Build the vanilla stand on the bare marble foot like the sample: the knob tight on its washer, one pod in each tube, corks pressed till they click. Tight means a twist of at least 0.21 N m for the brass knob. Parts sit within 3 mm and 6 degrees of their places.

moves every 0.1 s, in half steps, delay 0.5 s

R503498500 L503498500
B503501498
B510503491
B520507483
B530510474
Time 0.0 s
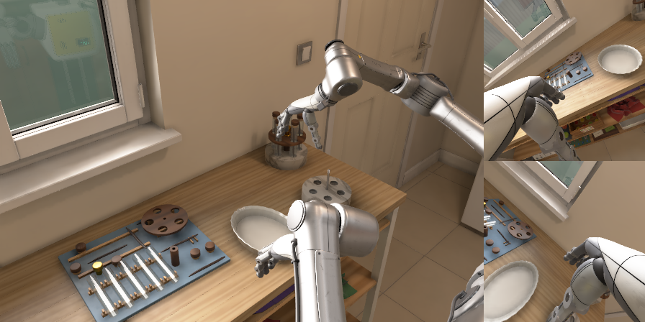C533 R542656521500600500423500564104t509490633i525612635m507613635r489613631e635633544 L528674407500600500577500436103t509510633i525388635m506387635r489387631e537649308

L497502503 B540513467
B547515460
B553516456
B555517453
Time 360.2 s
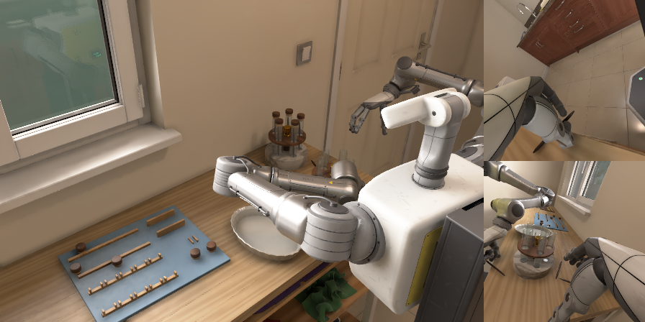C533 R618694602488593465403482484104t509490633i525612635m506613635r489613631e705651561 L607740525503598521401500514001t518462622i519437623m507453580r489457572e496676503

Lt500495498i501505497m500500496r500500497
Lt500495498r500500497
Lm500500497r500500497
Lt500495498m500500497r500500497
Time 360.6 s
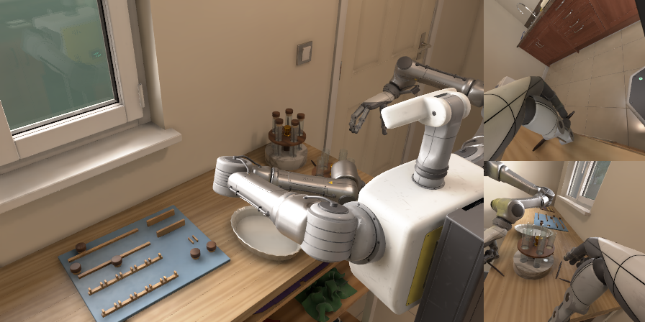C533 R618694602488593465403482484104t509490633i525612635m506613635r489613631e705651561 L607740525503598521401500514000t518457623i519440624m507453580r489457572e496676503

Lm500500497r500500497
Lt500495499m500500497r500500497
Lt500495499m500500497r500499497
L500496497
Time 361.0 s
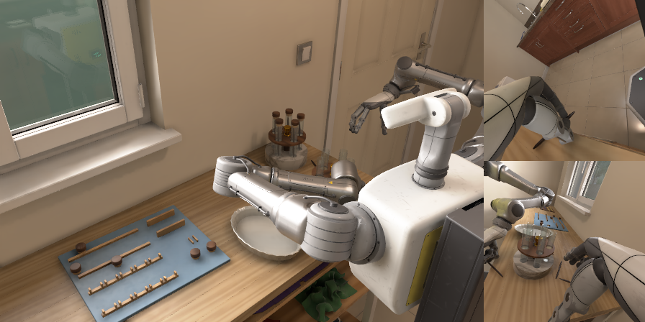C533 R618694602488593465403482484104t509490633i525612635m506613635r489613631e705651561 L607740525503598521401500514000t518457622i519440623m507453577r489457569e496676503

L500492497t500496498m500499497r500499498
L500484497
L499474496t500496498r500499499e500470506
L499464496500502500500
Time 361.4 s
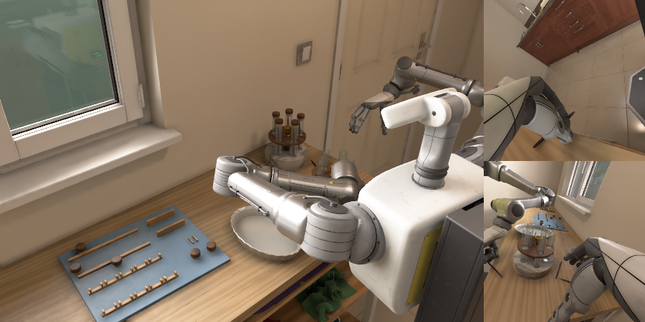C533 R618694602488593465403482484104t509490633i525612635m506613635r489613631e705651561 L607740525503598521401500514000t518457622i519440623m507453573r489457565e496676503

L500458497
L500466497
L500476497
hold
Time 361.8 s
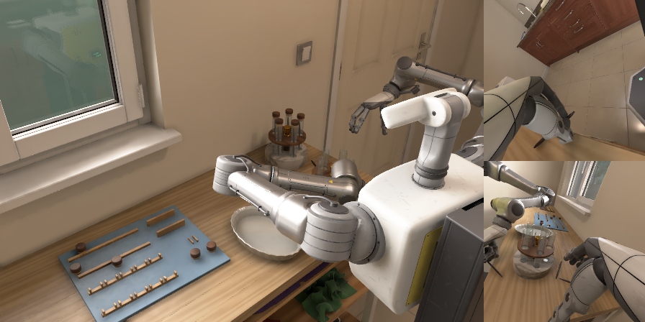C533 R618695602488593465403482484104t509490633i525612635m506613635r489613631e705651561 L607738525503598521401500514000t518457622i519440623m507452570r489455562e496674504

hold
hold
hold
L499480496
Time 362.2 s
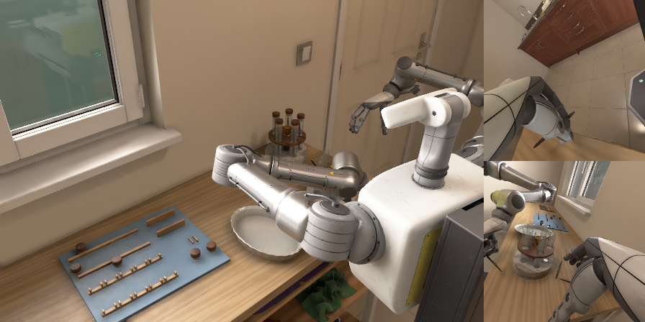C533 R619695602488593465403482484104t509490633i525612635m506613635r489613631e705651561 L607731525504598521401500515000t518457622i519440623m507452570r489455562e495667505

L499456496
L500418497
L500388497
L497366500497500500500
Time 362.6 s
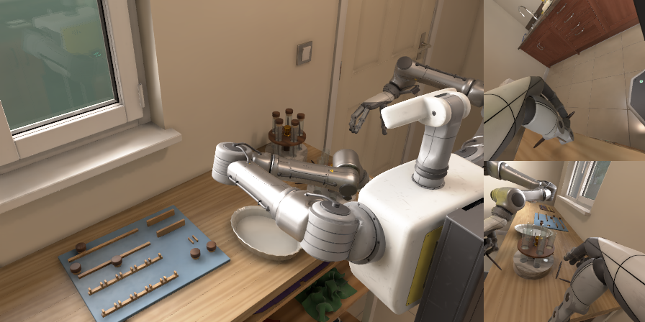C533 R618695602488593465403482484104t509490633i525612635m506613635r489613631e705651561 L607730525504598521401500515000t518457622i519440623m507452570r489455562e496667505

L494362503494496497500
L482370513483486492500
L469384523470478485500
L461410531462472479500
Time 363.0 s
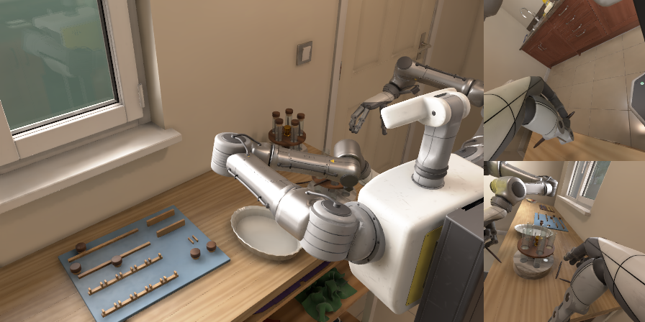C533 R618695602488593465403482484104t509490633i525612635m506613635r489613631e705651561 L607715525504598521401500515000t518457622i519440623m507452570r489455562e495654505

L458436534459470476500
L456456536459468476500
L456462533459468476500
L456464533460468478500
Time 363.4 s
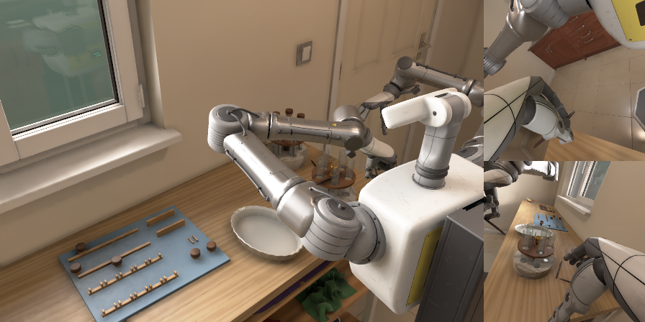C533 R619694602488593465403482484104t509490633i525612635m506613635r489613631e705651561 L603686528509599507400509504000t518457622i519440623m507452570r489455562e491636500

L458464531459468479500
L456464533459468479500e474520478
L456464530459468476500e477522480
L456466530459468476500e476520476
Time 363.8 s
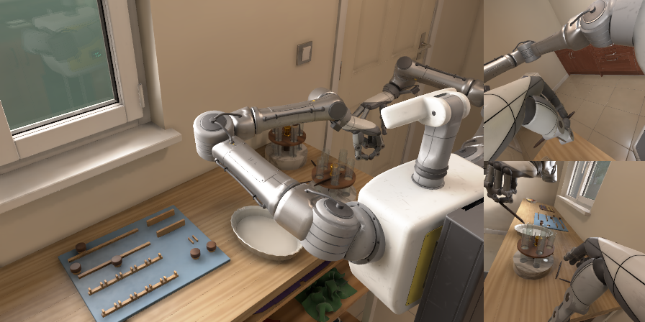C533 R618695602488593465403482484104t509490633i525612635m506613635r489613631e705651561 L596678534525596486404522480000t518457622i519440623m507452570r489455562e483641494

L455468529459470476500
L455466529460470478500
L456466527460468478500
L458466529460468478500
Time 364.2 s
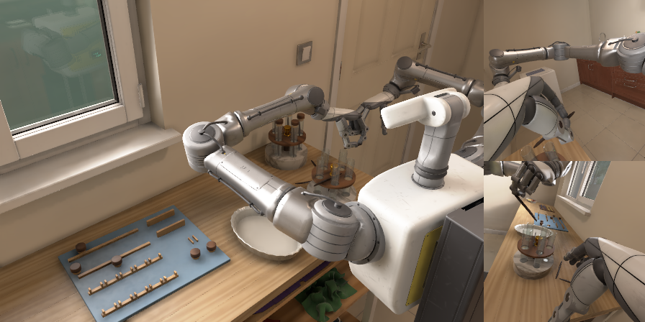C533 R619694602488593465403482484104t509490633i525612635m506613635r489613631e705651561 L587669541548581465418526449000t518457622i519440623m507452570r489455562e478646489

L456466527460468478500e481520479
L456468527460468478500e481528479
L459476524459468476500e481534479
L461494523460470478500
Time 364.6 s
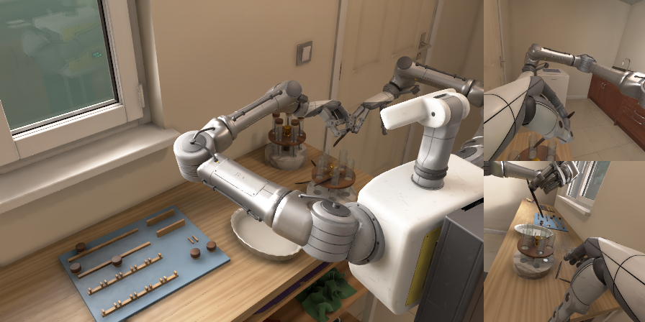C533 R618694602488593465403482484104t509490633i525612635m506613635r489613631e705651561 L580662547566563458434521428000t518457622i519440623m507452570r489455562e473649484

L465514519466474480500
L479536510479484487500
L492548503
L499544499
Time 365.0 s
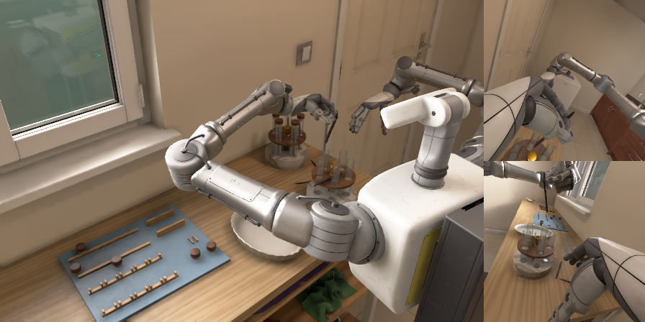C533 R618694602488593465403482484104t509490633i525612635m506613635r489613631e705650561 L572655553583538460454506411000t518457622i519440623m507452570r489455562e469653479

L500530497
L500512494
hold
hold
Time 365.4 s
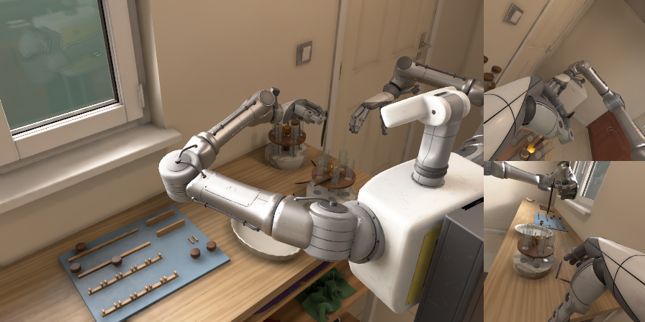C533 R618695602488593465403482484104t509490633i525612635m506613635r489613631e705650561 L567661556591524465466495406000t518457622i519440623m507452570r489455562e466658475

hold
L500504497503500497500
L499510496504500496500
L497518494506500494500
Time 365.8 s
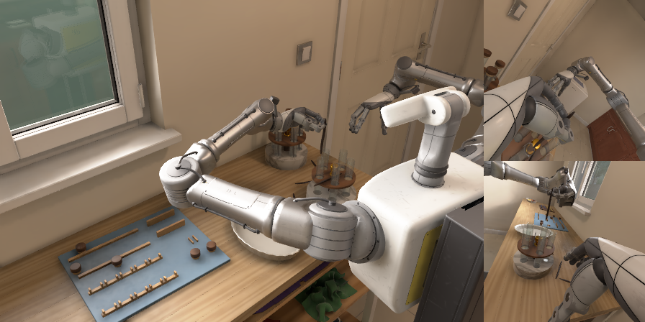C533 R618694602488593465403482484104t509490633i525612635m506613635r489613631e705650561 L567665556591524466466495406000t518457622i519440623m507452570r489455562e466661475

L497526494508500494500
L499538496
L500548497e506536503
L500558497e507534504
L499566499
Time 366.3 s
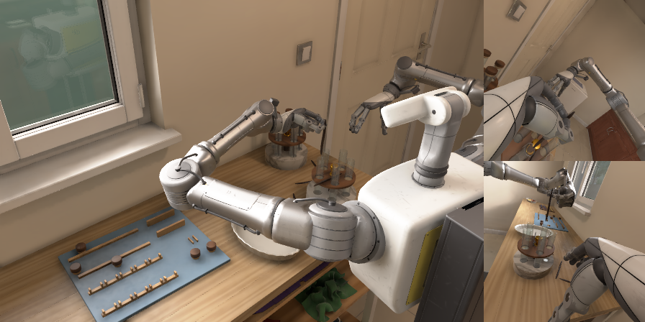C533 R619695602488593465403482484104t509490633i525612635m506613635r489613631e705650561 L567667556591523466466497406000t518457622i519440623m507452570r489455562e466664474

L499568499
L500564497
L500548497t500496499
L500530497t500496499
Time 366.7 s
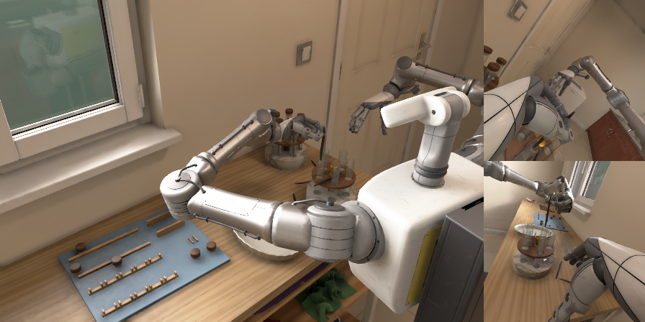C533 R618695602488593465403482484104t509490633i525612635m506613635r489613631e705651561 L567677556592522467466501406000t518457622i519440623m507452570r489455562e466672474

L500514497t500496499
Lt500495498
Lt500495498
Lt500495498
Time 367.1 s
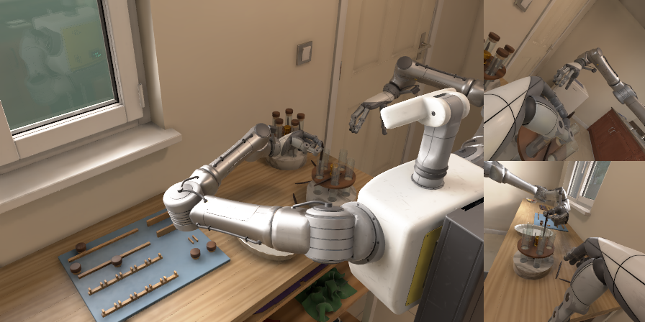C533 R618694602488593465403482484104t509490633i525612635m506613635r489613631e705651561 L567689556592522467466501406000t518457622i519440623m507452570r489455562e468681473

Lt500497499i501503499
Lt500499500i500501500
Lt500501500i500499500
hold
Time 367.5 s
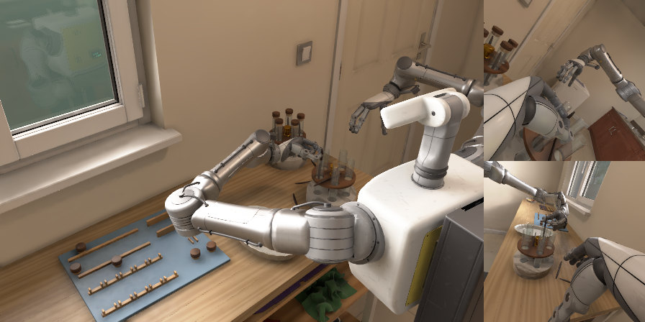C533 R619694602488593465403482484104t509490633i525612635m506613635r489613631e705651561 L567692556592522467466501406000t518457622i519440623m507452570r489455562e468682473

Lt500501500
Lt500501500i500499500
Lt499503500i499497500
Lt499504500i499496500
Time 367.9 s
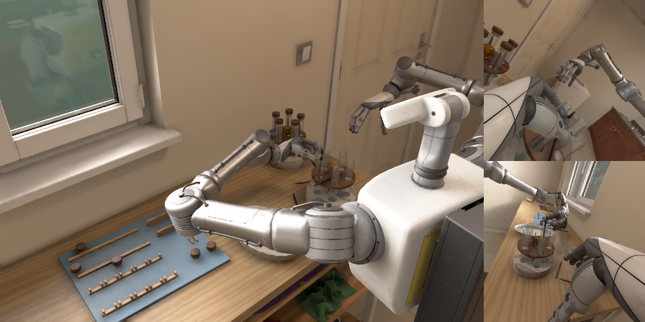C533 R618695602488593465403482484104t509490633i525612635m506613635r489613631e705651561 L567692556592522467466501406000t518458622i519439624m507452570r489455562e468682473

Lt499504500m500501503r500501503
Lm500501506r500501505
Lm500500507r500501506
Lm500500503r500501505
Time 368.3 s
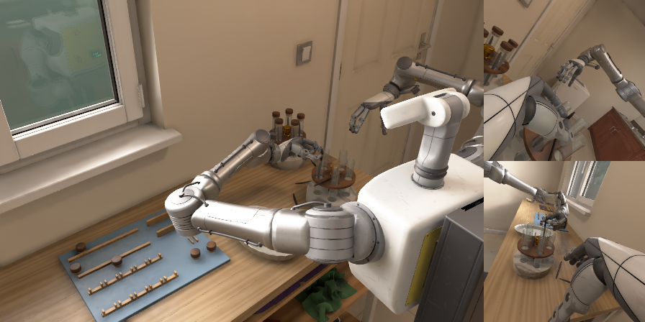C533 R618694602488593465403482484104t509490633i525612635m506613635r489613631e705651561 L567692556592522467466501406000t518460622i519438624m507452570r489455562e468682473

Lm499500502r500501504
Lm499500502
hold
L499496496t500502500i500499500m500500502r500500501
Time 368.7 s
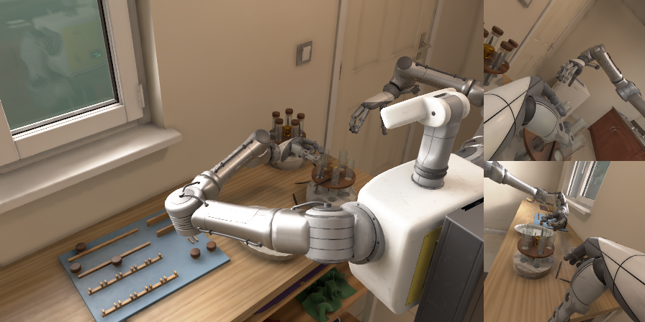C533 R618694602488593465403482484104t509490633i525612635m506613635r489613631e705651561 L567692556592522467466501406003t517463622i518435624m507453575r489456567e468682473

L497484497503502503500i500499500m500500502
L494474500507506507500m500500502
L487480507516512518500m500500502e506468523
L482498510524520530500
L476516513530524538500
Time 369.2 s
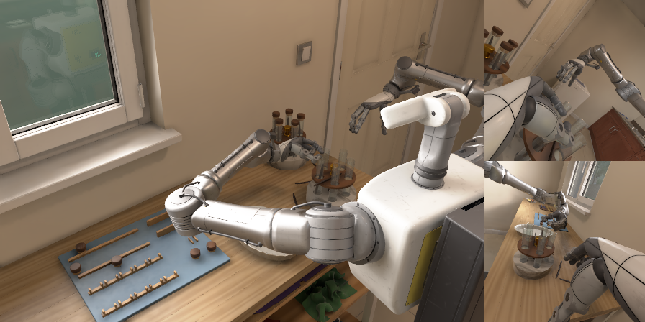C533 R618695602488593465403482484104t509490633i525612635m506613635r489613631e705651561 L567692556592522467466501406004t517464622i518434624m506453578r489457571e468682473

L475528511531524539500
L475536511531524539500
L476538510531526539500
L476538510533526541500e517474528
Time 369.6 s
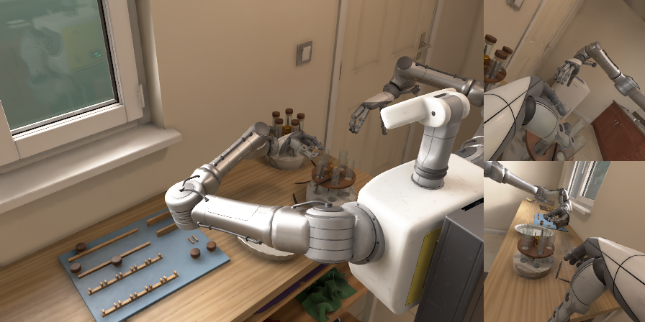C533 R618694602488593465403482484104t509490633i525612635m506613635r489613631e705651561 L564689558585536462458506410006t517465622i518433624m507453580r489457571e469677476

L479538510533526541500e517468528
L477540509533524541500
L477542509533524541500
L477550509531524539500
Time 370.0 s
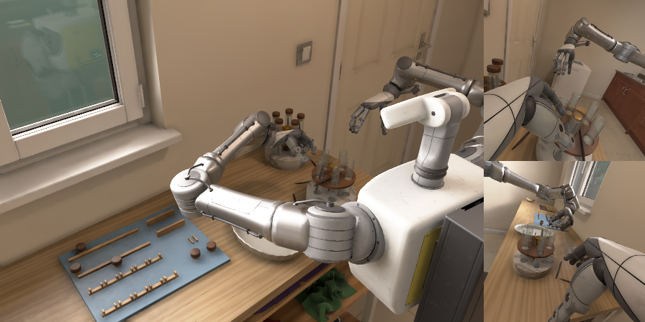C533 R618694602488593465403482484104t509490633i525612635m506613635r489613631e705651561 L558698561564566460440510420006t517465622i518433624m507453580r489457571e472673482

L480560506530524538500
L484568504523518531500
L490570501514512520500
L496566499509506508500e509528506
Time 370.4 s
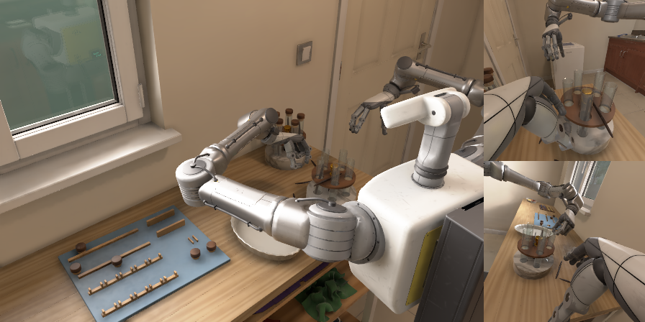C533 R619695602488593465403482484104t509490633i525612635m506613635r489613631e705651561 L552709564532590471423507437006t517465622i518433624m507453580r489457571e474667486

L497560497
L499542496
L499526496500498500500
L500512497
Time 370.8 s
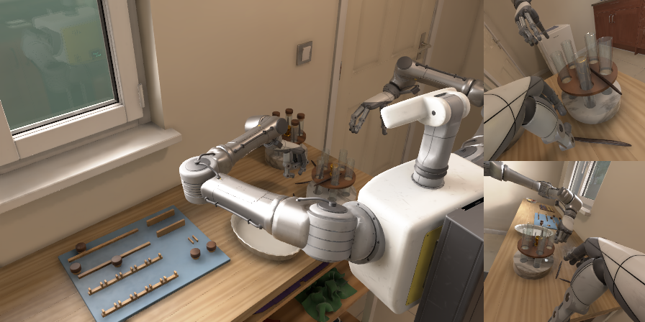C533 R619695602488593465403482484104t509490633i525612635m506613635r489613631e705651561 L548723566511598481415500447006t517465622i518433624m507453580r489457571e476669488

hold
hold
hold
L500502497
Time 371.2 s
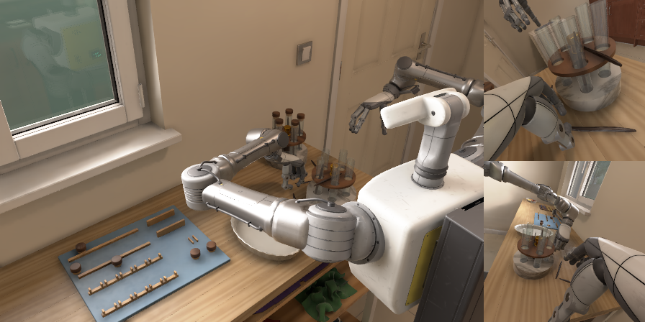C533 R618694602488593465403482484104t509490633i525612635m506613635r489613631e705651561 L548731566511598482415500447006t517465622i518433624m507453580r489457571e476674487

L499508499500502500500
L500518500
L500524500
L499528499
L500526497
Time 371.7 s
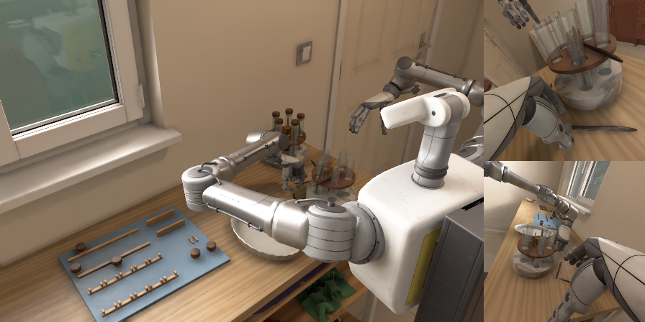C533 R619694602488593465403482484104t509490633i525612635m506613635r489613631e705651561 L548732566511598482416500446006t517465622i518433624m507453580r489457571e477674487

L500518497
L500510497
hold
hold
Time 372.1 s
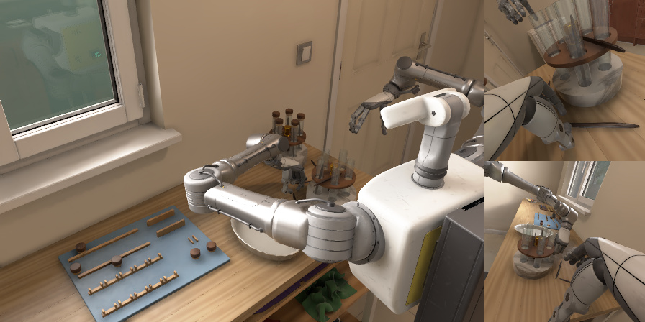C533 R619695602488593465403482484104t509490633i525612635m506613635r489613631e705651561 L548737566511598482415500447006t517465622i518433624m507453580r489457571e478677488

Lt500498500i500502500
Lt501495500i500505500
hold
Lt501495500i500505500
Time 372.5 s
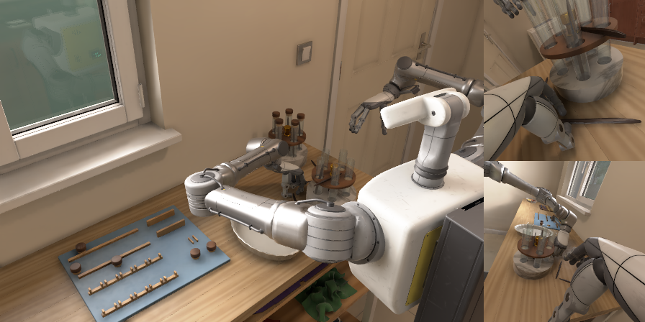C533 R619694602488593465403482484104t509490633i525612635m506613635r489613631e705651561 L548740566511598482415500447006t517465622i519433624m507453580r489457571e478679488

Lt501495500i501505500
Lt501495500
Lt500499499i500501499
Lt500496498i500503498m500500498r500500498
Li500504497m500500496r500500497
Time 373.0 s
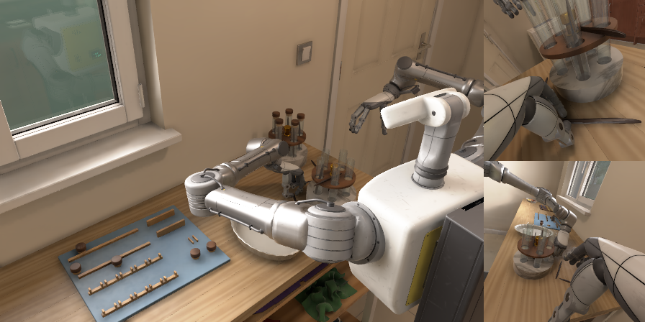C533 R619695602488593465403482484104t509490633i525612635m506613635r489613631e705651561 L548740566511598482415500447000t518461622i519438624m507453580r489457571e478679488

Lt501495498i501505498r500500497
Lt500497499i500503499m500500497r500500497
Lt500497499m500500497r500500497
Lm500500497r500500497
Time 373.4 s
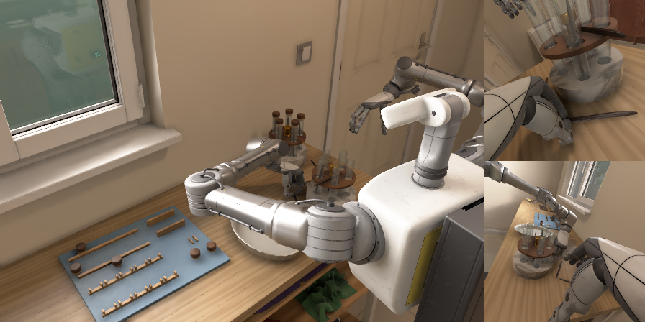C533 R618695602488593465403482484104t509490633i525612635m506613635r489613631e705651561 L548740566511598482415500447000t518459622i519439623m507453580r489457571e478679488

Lt500497499m500500497r500499498
Lt500496499m500499497r500499498
L500498497t500496499i500504499
L500496497t500496499m500499498r500499498
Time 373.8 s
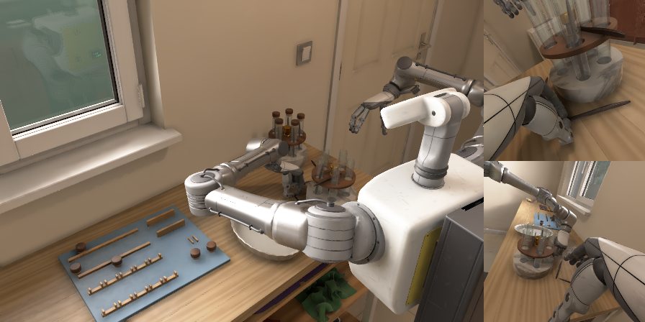C533 R618694602488593465403482484104t509490633i525612635m506613635r489613631e705651561 L548740566511598482415500447000t518458622i519440623m507453575r489457567e478679488

L500492497
L500484497t500496499
L500474497t500498499i500502499m500501501
L500464497r500500501
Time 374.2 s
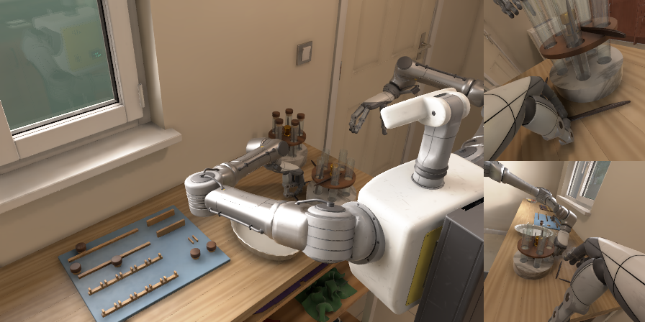C533 R618694602488593465403482484104t509490633i525612635m506613635r489613631e705651561 L548740566511598482415500447000t518458622i519440623m507452572r489456564e478679488

L500458497t500498499m500501502r500500502e497476503
L500466497e499478504
L499476496m500500502
Lt500498500
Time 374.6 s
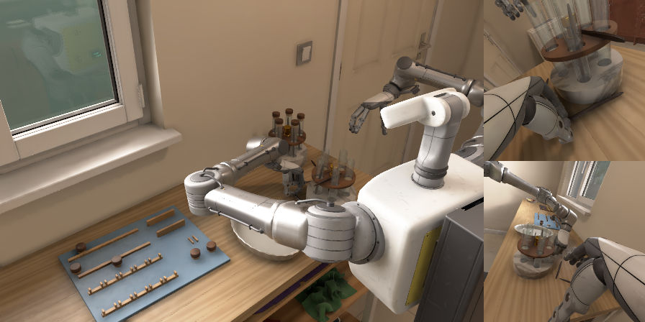C533 R618695602488593465403482484104t509490633i525612635m506613635r489613631e705651561 L548736566511598482415500447000t518457622i519441623m507452571r489455563e478678488

hold
L500498497
hold
hold
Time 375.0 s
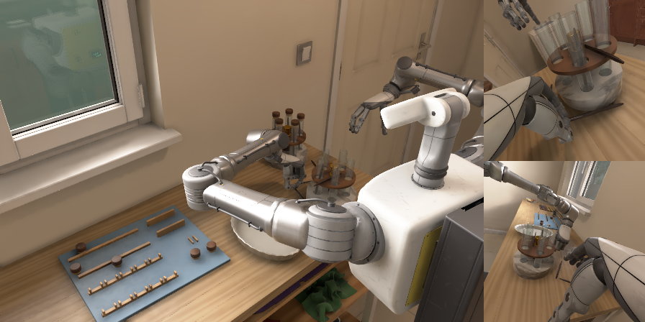C533 R619695602488593465403482484104t509490633i525612635m506613635r489613631e705651561 L548731566511598482415500447000t519456622i519441623m507453573r489455565e477673488

Lt500498499
hold
Li500503499
Lt500498499m500500499
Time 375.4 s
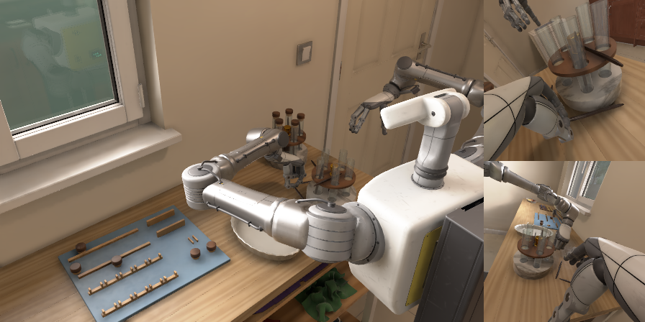C533 R618694602488593465403482484104t509490633i525612635m506613635r489613631e705651561 L548730566511598482415500447000t519455622i519441623m507453573r489455565e477673488

L496500499t500497499i501504499m500499498r500500499
L492502500500496500500t500497499m500499498r500500498
L483506503500492500500t500499500i500502500r500500499
L470510504500486500500m500500501
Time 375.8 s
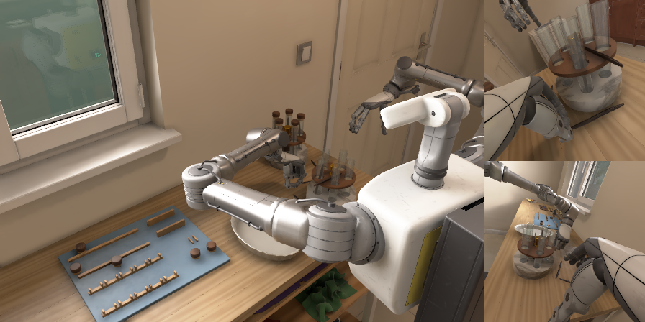C533 R618694602488593465403482484104t509490633i525612635m506613635r489613631e705651561 L548730566511598482415500447000t519455622i519442623m507453573r489455565e477673488

L462514507500482500500t500498500i500502499r500500501
L465514507503484500500
Lt500497499m500500501r500500501
L494500497500498500500
L500498497m500500501
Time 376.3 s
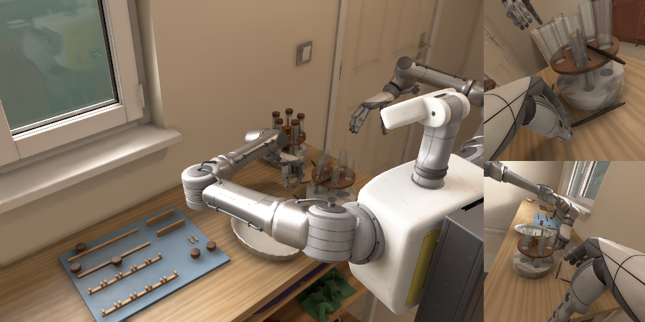C533 R619695602488593465403482484104t509490633i525612635m506613635r489613631e705651561 L546731567512598482417500444000t519455622i519442624m507452571r489455563e476674486

hold
L500498497r500501501
Lt500499499i500501499m500500501
Lt499504500i499497500m500501503r500501503
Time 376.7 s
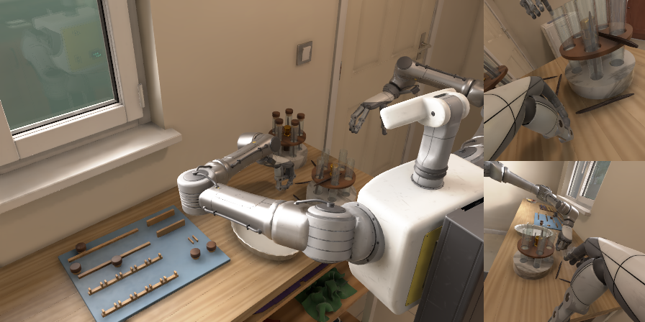C533 R618694602488593465403482484104t509490633i525612635m506613635r489613631e705651561 L540734568513598484422500437000t519455622i519442624m507452572r489455564e474675484

Lt498509500i499493500m500501504r500501505
Lt498510500i499492500m500501504r500501505
Lt499507500m499501503
Lm499500502r500500502
Lm500499502
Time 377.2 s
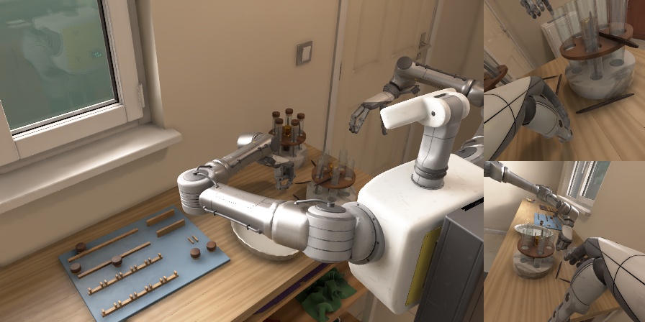C533 R618694602488593465403482484104t509490633i525612635m506613635r489613631e705651561 L540734568513598483422500437000t518457622i519440623m507453575r489456567e474675484

hold
hold
hold
L500490497
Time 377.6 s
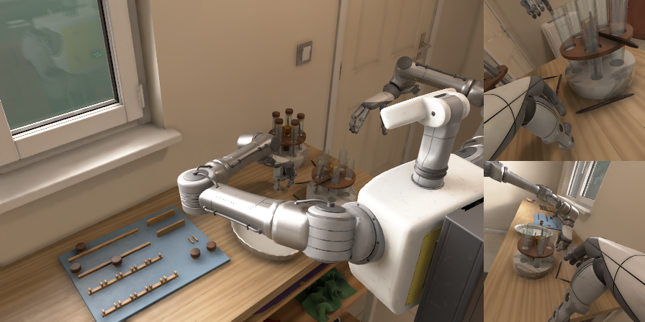C533 R618694602488593465403482484104t509490633i525612635m506613635r489613631e705651561 L540734568513598483422500437006t517466622i518433623m507454579r489457571e474675484

L500476497
L499464496
L497460497
L499470499
L500484497
hold
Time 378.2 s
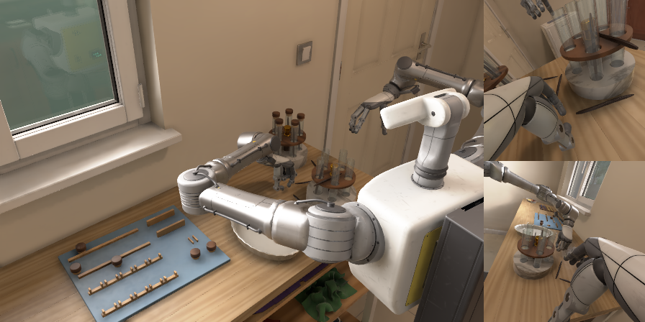C533 R618695602488593465403482484104t509490633i525612635m506613635r489613631e705651561 L540731568513598483422500437006t517466622i518433623m507453580r489457572e474674484

hold
L501500496499500499500
L510500493494504494500
L523504489486508489500
